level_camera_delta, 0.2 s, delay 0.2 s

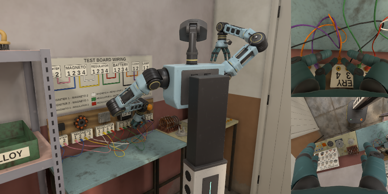R 541 68 1531, 0 100 0, -93 0 -38, 112, tips 19 -66 131, 19 66 131, -19 66 131, -19 -66 131. L -75 574 1499, -22 94 27, -75 1 -66, 29, tips 19 23 109, 19 -23 109, -19 -11 133, -19 11 133. Base. Camera 692, 0 22 98, 100 1 0

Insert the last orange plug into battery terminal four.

R500500500500500500500 L493495512500501501501t500501500i500499500m500518492r500482492 B500500500
